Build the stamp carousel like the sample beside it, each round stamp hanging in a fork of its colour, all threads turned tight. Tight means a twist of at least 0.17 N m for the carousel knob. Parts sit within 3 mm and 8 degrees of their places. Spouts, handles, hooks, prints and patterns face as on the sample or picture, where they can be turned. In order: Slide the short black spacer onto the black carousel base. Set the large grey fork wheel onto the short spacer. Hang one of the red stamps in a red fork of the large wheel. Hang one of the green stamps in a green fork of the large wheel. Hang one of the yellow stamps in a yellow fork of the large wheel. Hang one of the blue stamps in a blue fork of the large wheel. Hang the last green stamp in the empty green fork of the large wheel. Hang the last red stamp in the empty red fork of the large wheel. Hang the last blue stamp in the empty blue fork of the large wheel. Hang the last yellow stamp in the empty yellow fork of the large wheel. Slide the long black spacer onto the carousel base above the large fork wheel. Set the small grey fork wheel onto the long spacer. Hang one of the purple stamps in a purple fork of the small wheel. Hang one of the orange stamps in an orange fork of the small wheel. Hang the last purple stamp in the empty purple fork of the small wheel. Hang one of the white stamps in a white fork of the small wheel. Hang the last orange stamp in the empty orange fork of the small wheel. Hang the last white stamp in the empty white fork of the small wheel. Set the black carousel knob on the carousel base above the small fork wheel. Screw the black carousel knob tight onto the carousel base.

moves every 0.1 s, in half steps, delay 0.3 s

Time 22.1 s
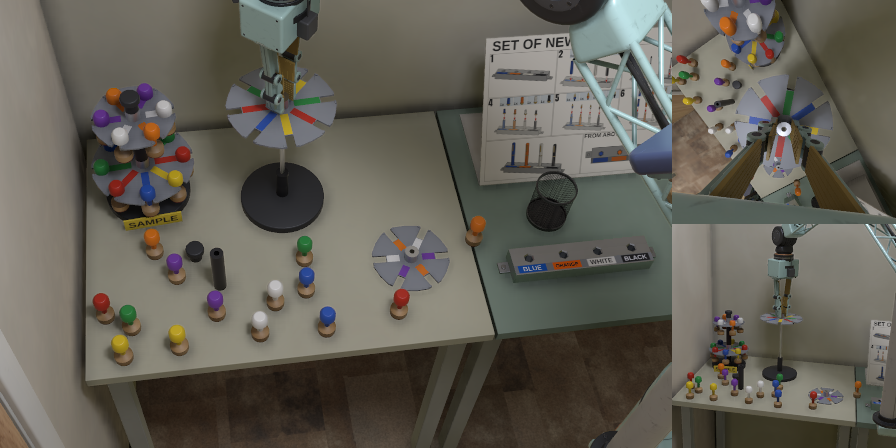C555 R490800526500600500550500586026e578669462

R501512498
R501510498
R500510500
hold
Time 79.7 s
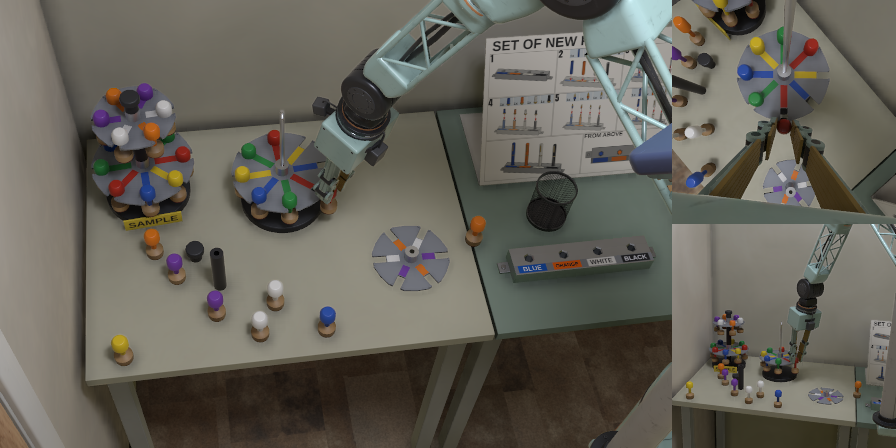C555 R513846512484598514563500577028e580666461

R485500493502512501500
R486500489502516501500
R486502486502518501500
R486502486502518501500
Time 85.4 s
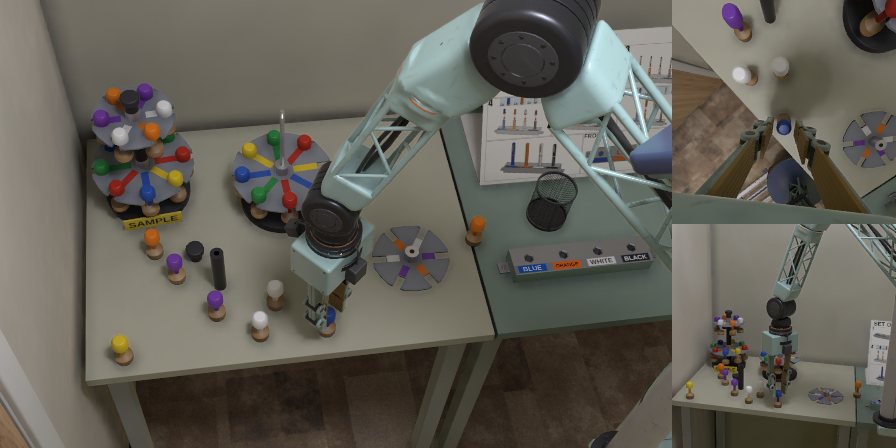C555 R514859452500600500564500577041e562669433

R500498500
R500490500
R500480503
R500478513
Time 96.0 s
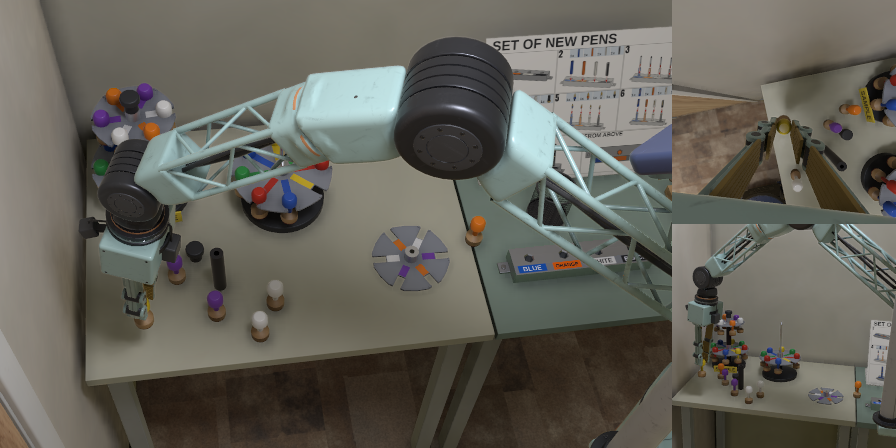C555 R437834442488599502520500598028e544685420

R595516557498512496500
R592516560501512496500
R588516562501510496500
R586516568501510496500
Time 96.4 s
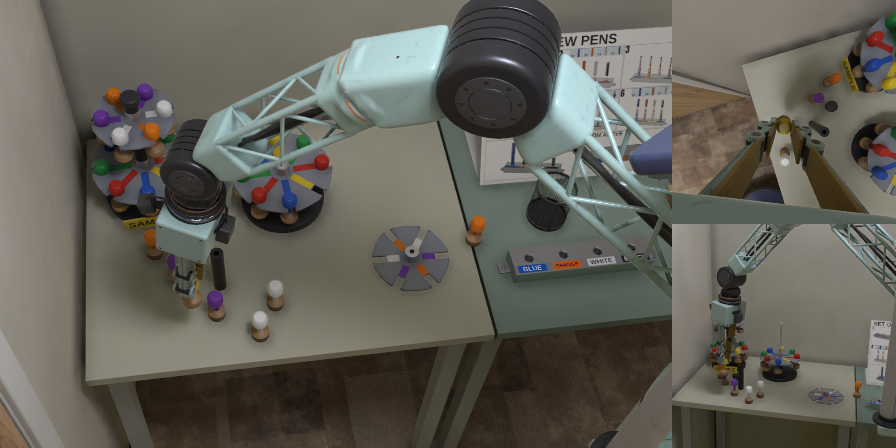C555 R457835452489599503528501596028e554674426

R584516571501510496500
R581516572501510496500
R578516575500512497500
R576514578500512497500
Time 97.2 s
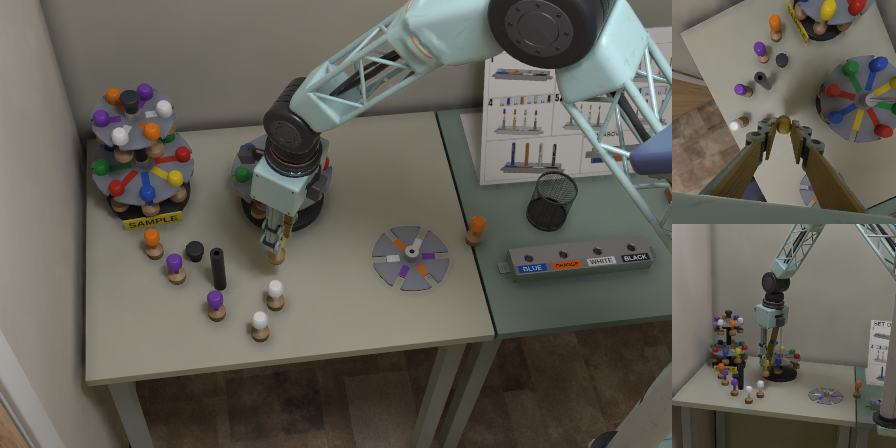C555 R494841483490599503544501590028e571666447

R564514577501510498500
R555512569501508498500
R542510554502506497500
R527506534502504497500
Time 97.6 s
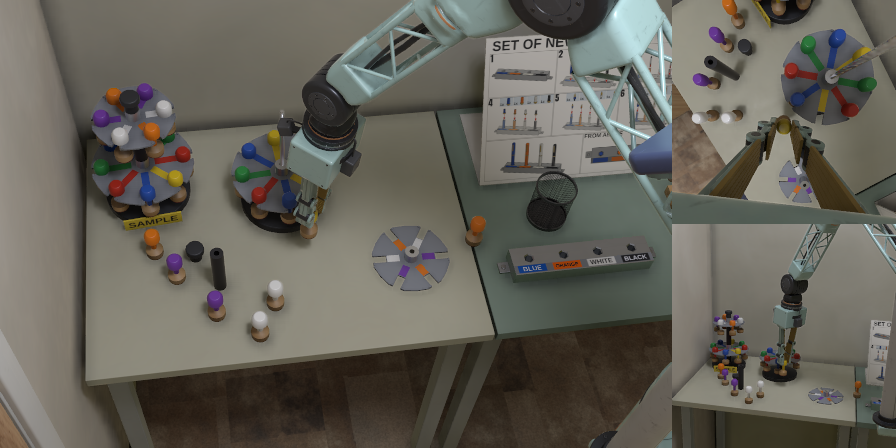C555 R509845500490599504550501586028e577666458

R513502516
hold
hold
hold
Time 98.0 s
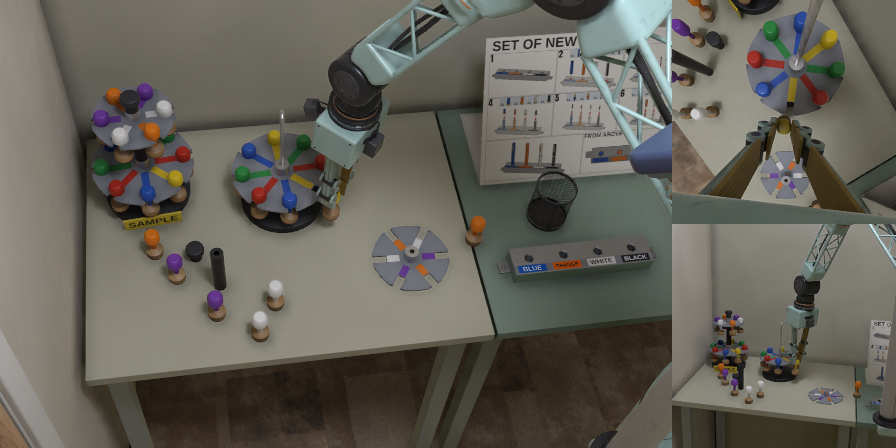C555 R516846509491599504553501585028e580667463

R491500508
R480500515
R471500520
R469500519
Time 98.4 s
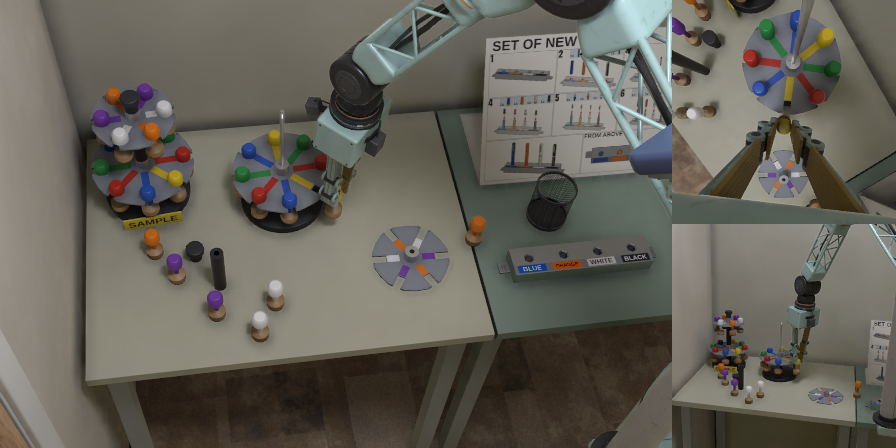C555 R517846510491599505554500584028e580667463

R469502519
R474504517
R483508512
R491512505502500501513
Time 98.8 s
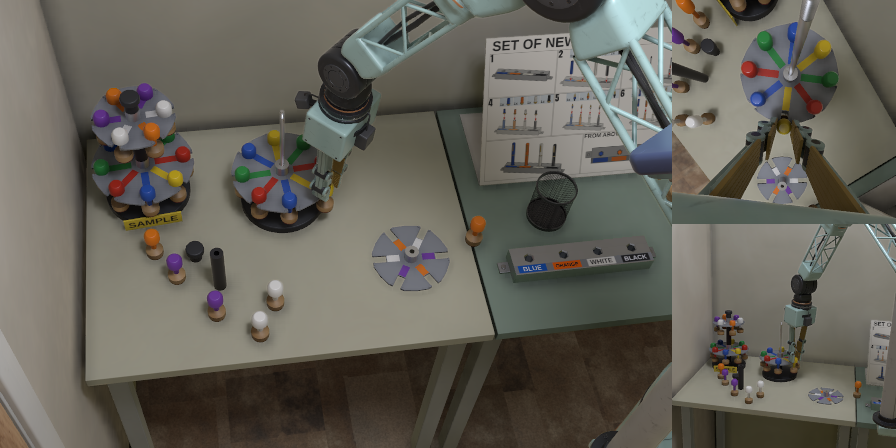C555 R512846513492600505554500584028e578670464

hold
hold
hold
hold
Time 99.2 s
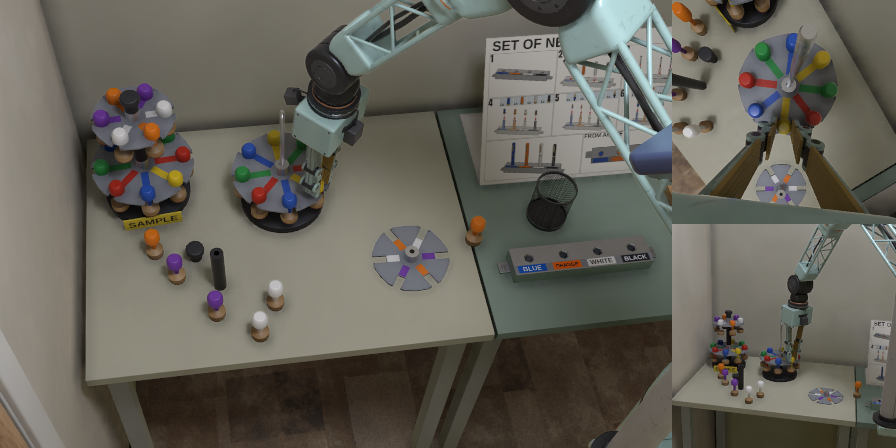C555 R508848516492600505554500584028e575673466

hold
hold
hold
R500486500
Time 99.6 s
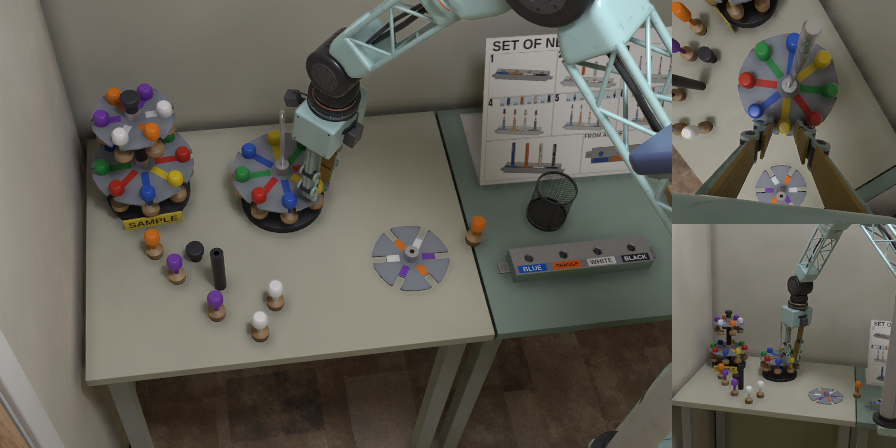C555 R508848516492600506554500584041e575673466

R500472500500502500497
R495470496500504500500
R489482491498508499500
R475490477498516499500
R459490462497524498500
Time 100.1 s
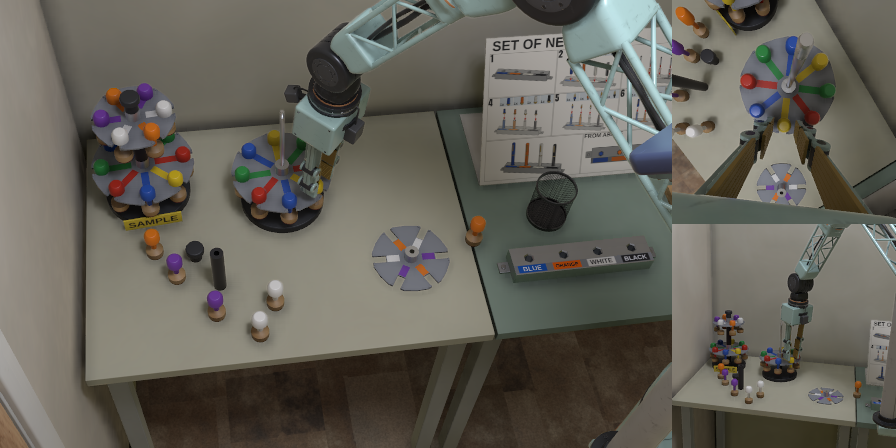C555 R508844516492599506554500584041e576671465

R441490446498530496500
R432492438498536496500
R428494433497538498500
R427494432496538499500
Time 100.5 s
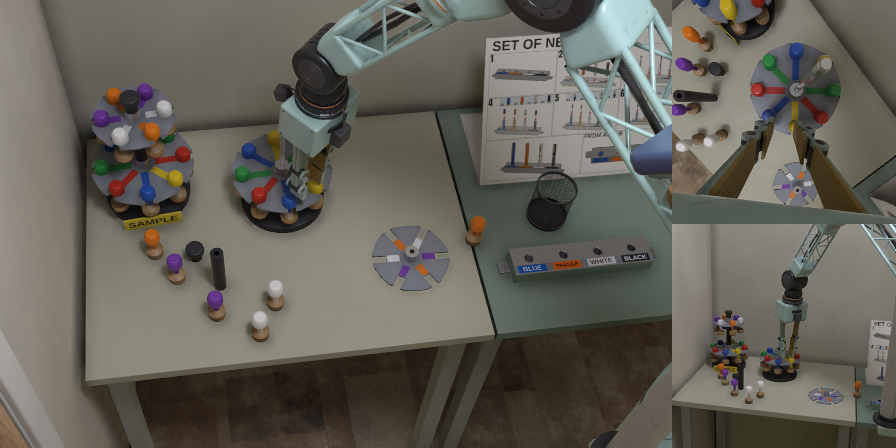C555 R500842509494600505567500574038e572671459

R425498433496536499500
R427496432496538499500
R428496433496538499500
R428496433494538501500
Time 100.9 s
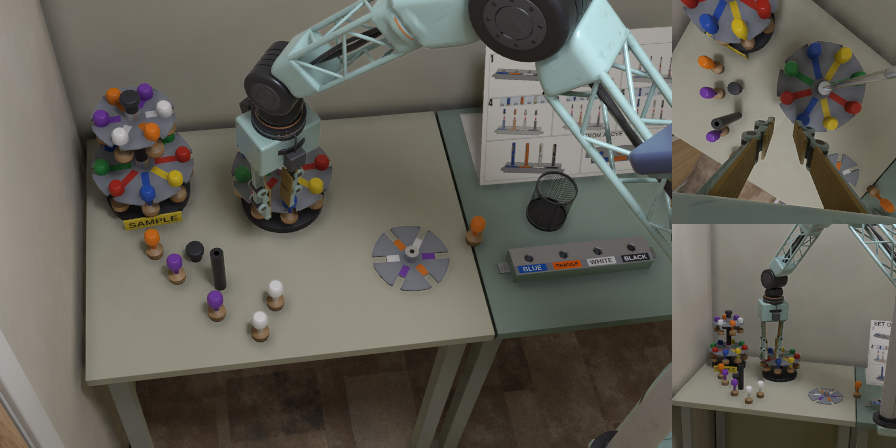C555 R487841496498600505583499556038e565674452

R430496437494534501500
R439496444494530501500
R454498458496524502500
R470498474496516502500
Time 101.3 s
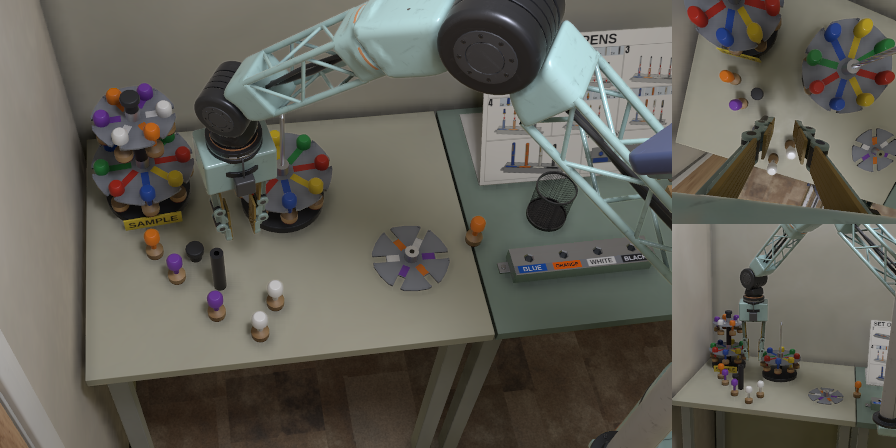C555 R470839481501600502596499528038e554681443

R484498488498508503500
R495502496
hold
hold
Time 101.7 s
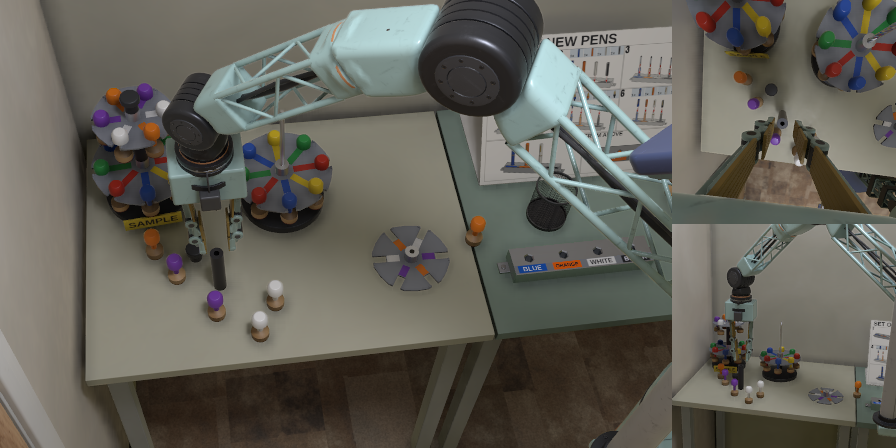C555 R463839475501600501599499516038e551684440

R502514501
R502528501
R499542502
R500546500
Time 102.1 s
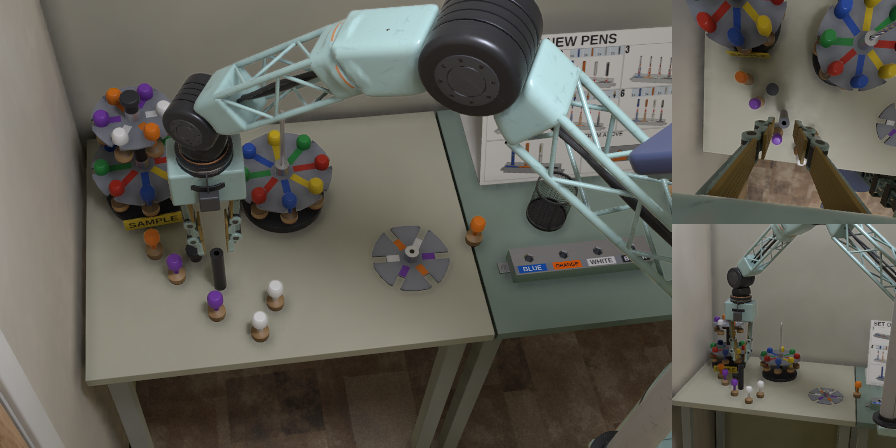C555 R463840474500600500599500515038e551684440

R500540500
R500530500
R500516500
hold
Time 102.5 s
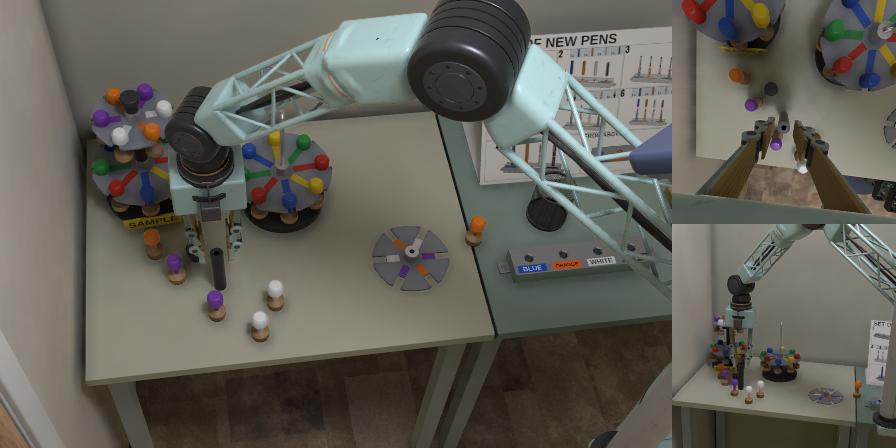C555 R463848475500600500599500515038e548688441

hold
R500498500500500500482
hold
hold
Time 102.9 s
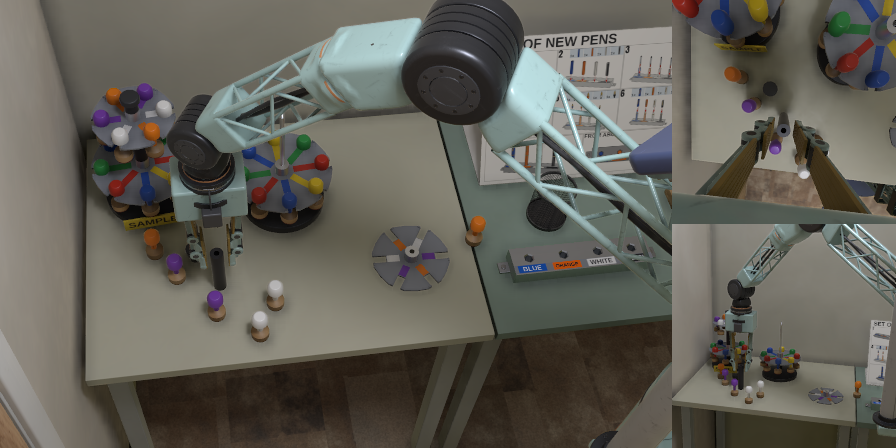C555 R463851475500600500599500515038e547690441

hold
hold
hold
R500496500
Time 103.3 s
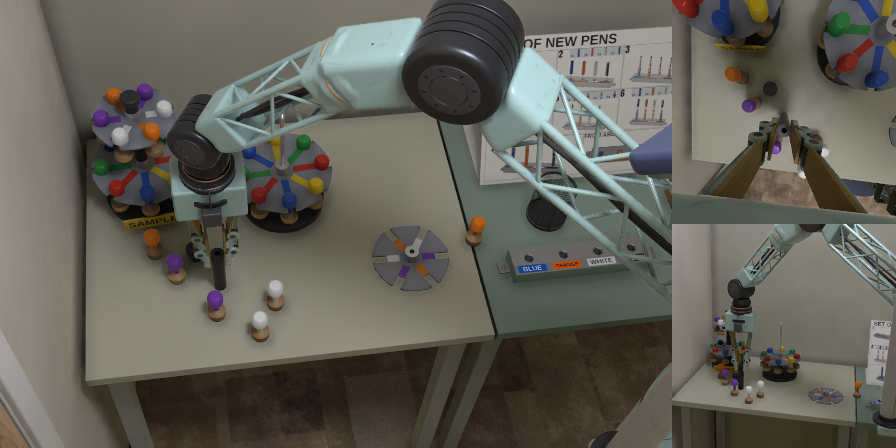C555 R463851475500600500599500515022e547690441

R500480500
R499460502
R502432504
R504410511
R513394523
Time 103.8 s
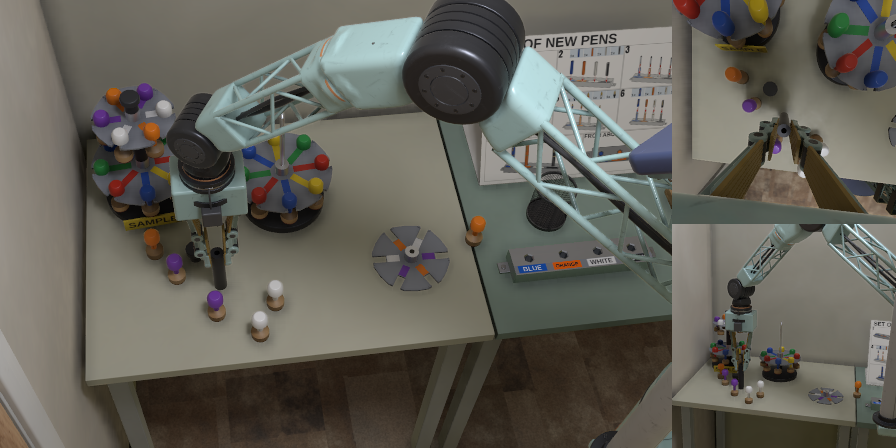C555 R463849475500600500599500515022e547689441

R518394535
R524400547
R527402557
R532408566
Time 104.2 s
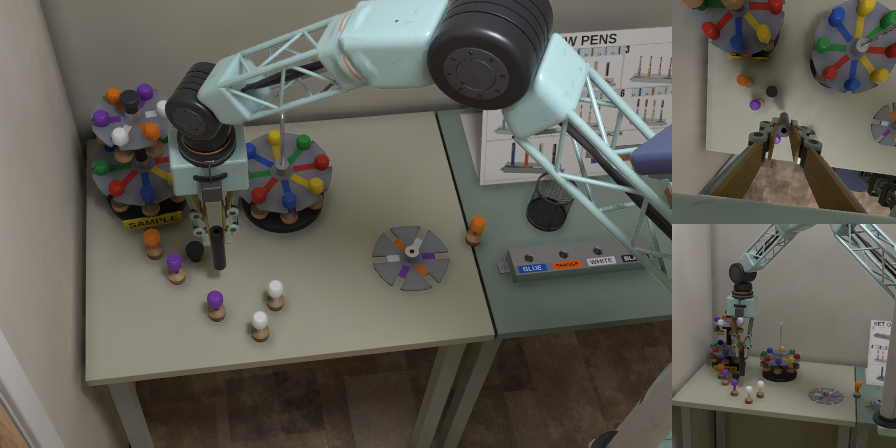C555 R465829478499600501599500515022e557677440

R535414571
R539420577
R539424579
R541428581
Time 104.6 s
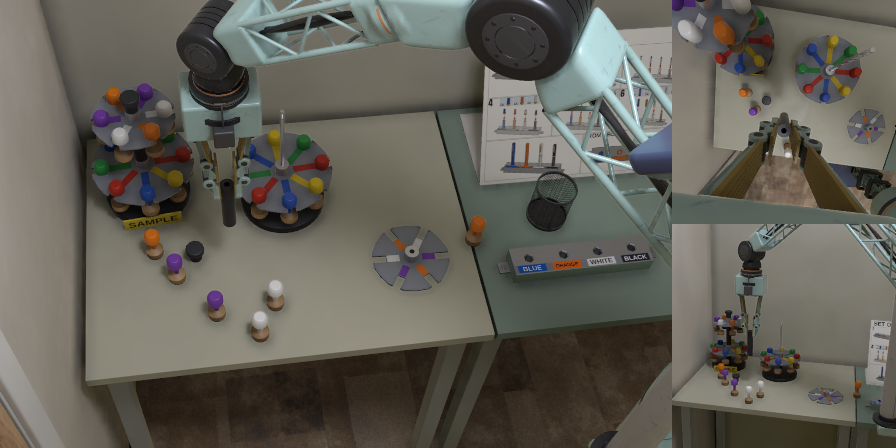C555 R469812488499600500599501515022e564671443

R541430584
R543430585
R541432584
R538436578
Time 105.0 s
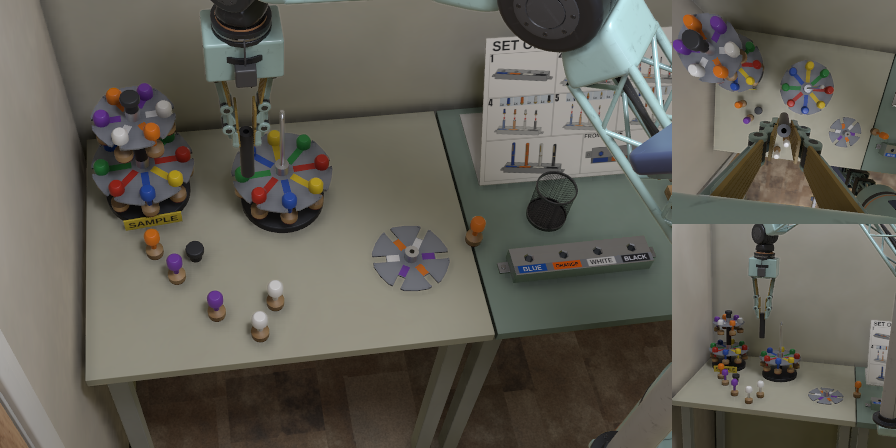C555 R478795504499600500599501515022e573666450

R535444569
R526458551
R517474534
R506488518
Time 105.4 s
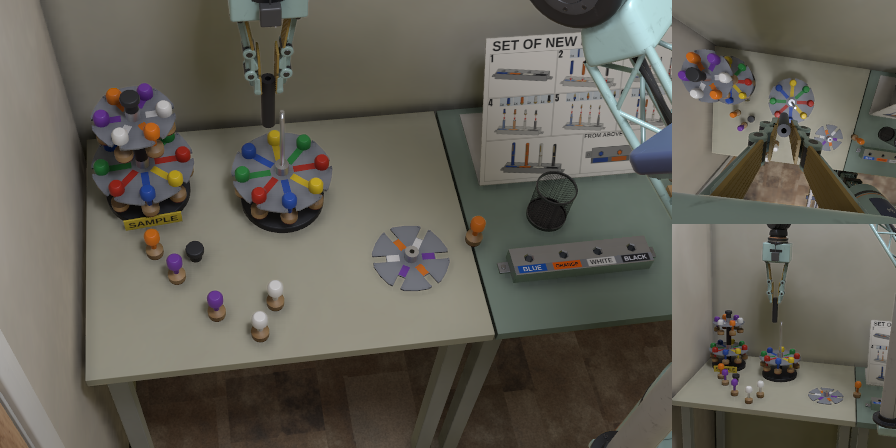C555 R486781521499600499599501515022e580664457

R504496508
R502498501
hold
hold
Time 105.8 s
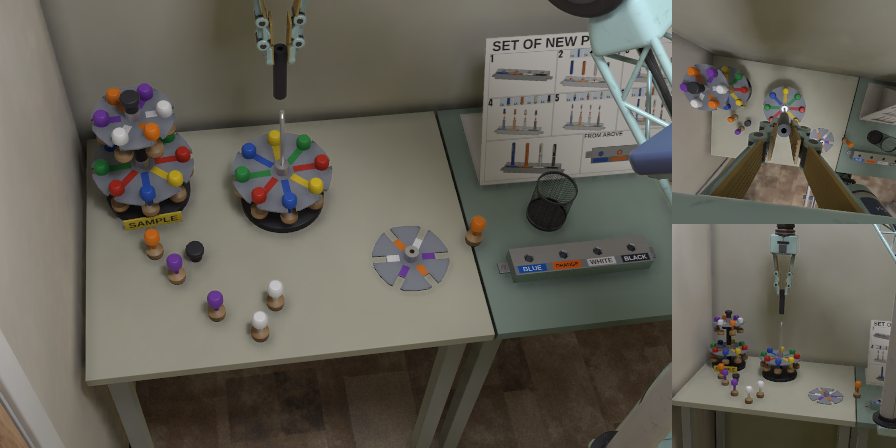C555 R490774529500600500599500515022e582664460

hold
R501514493
R503528487
R503536487
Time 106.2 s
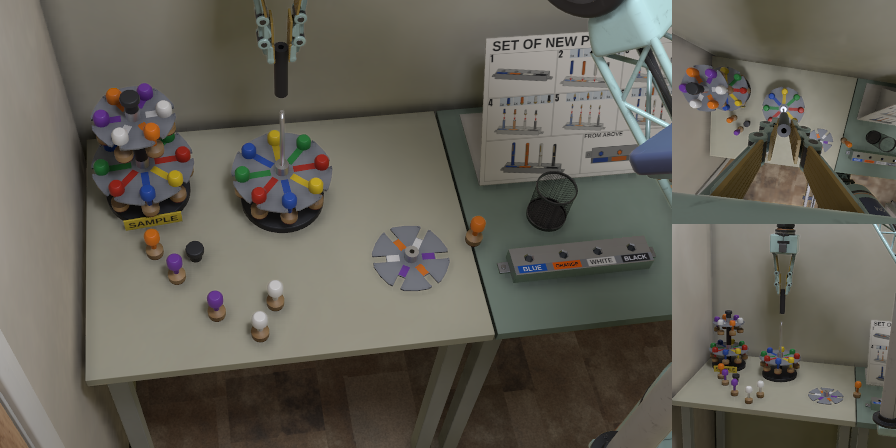C555 R490774529500600500599500515022e582664460

R500532490
R499528494
R500522497
R502518501
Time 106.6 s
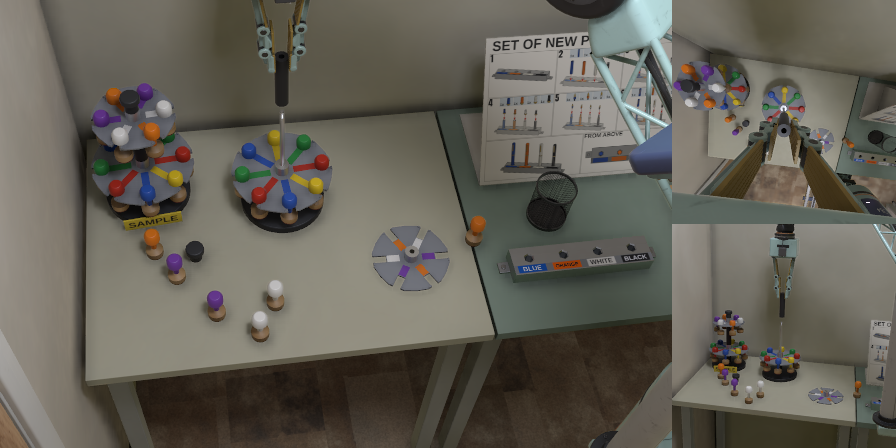C555 R491780527500600500599500515022e582664459

R500514500
R500510500
hold
hold
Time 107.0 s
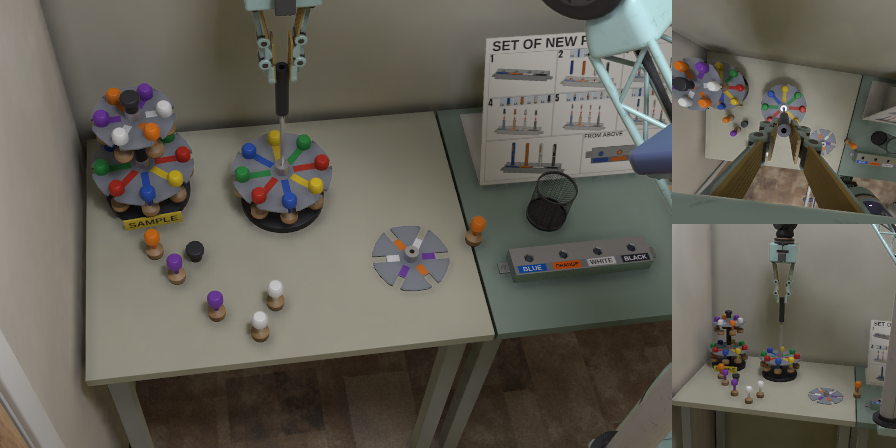C555 R491784527500600500599500515022e581664460

hold
R500516500
R500534500
R499556502
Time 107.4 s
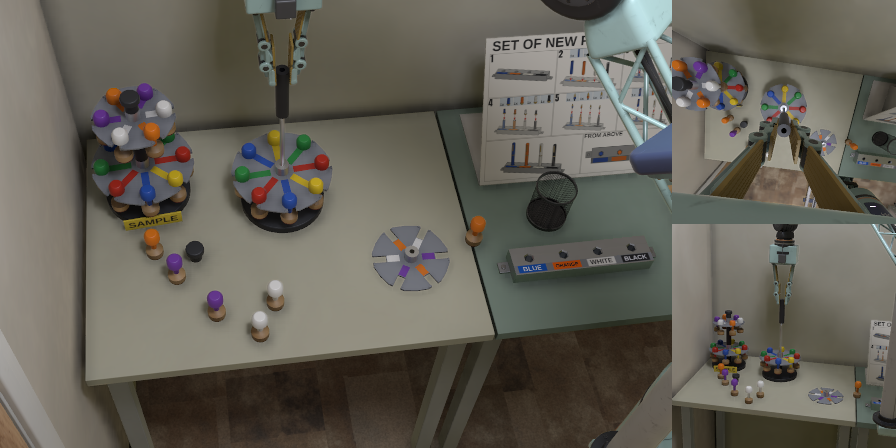C555 R491785527500600500599500515022e581664460

R500566500
R500572500
R500572500
R500572500
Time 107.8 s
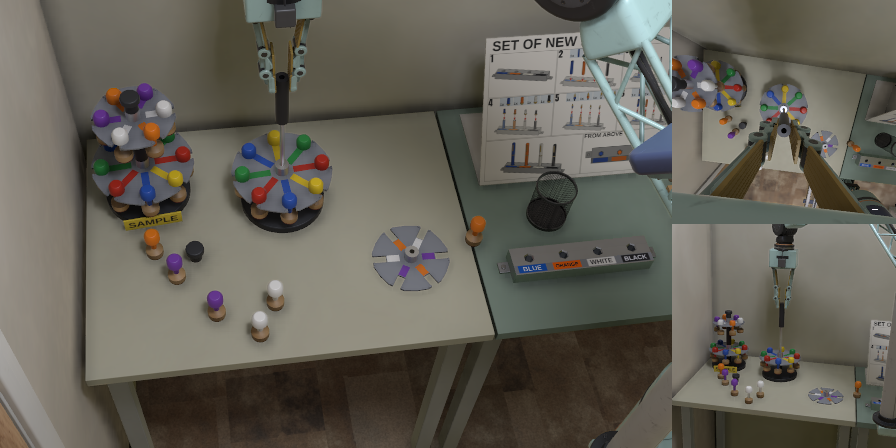C555 R491791527500600500599500515022e580666461

R500572500
R500566500
R500560500
R500546500
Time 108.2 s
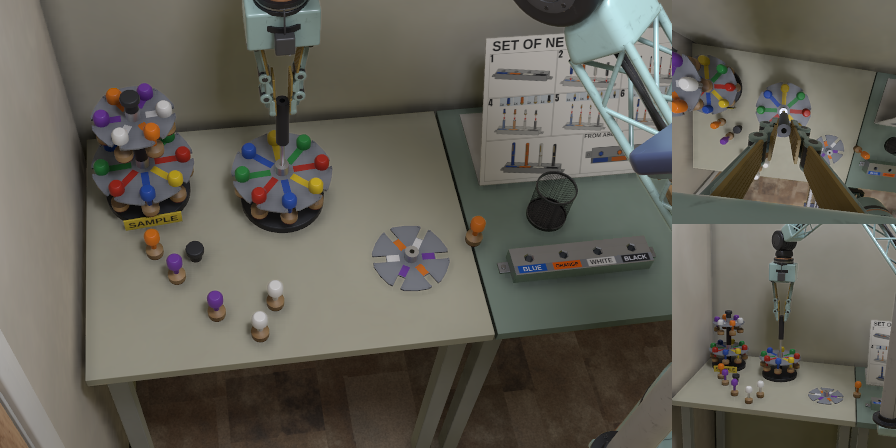C555 R491807527501600500599499515022e576671464

R500530500
R501520498
R500518500
R500512500
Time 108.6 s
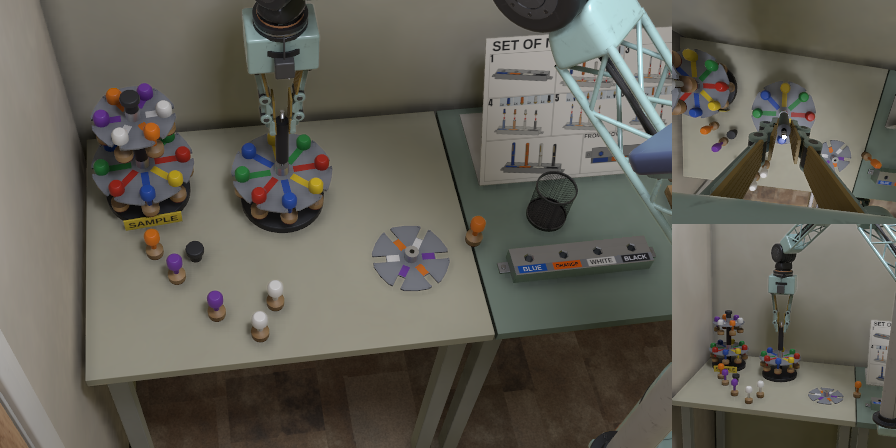C555 R491819527501600500599499515022e573676466

R500506500500500500497
hold
hold
hold
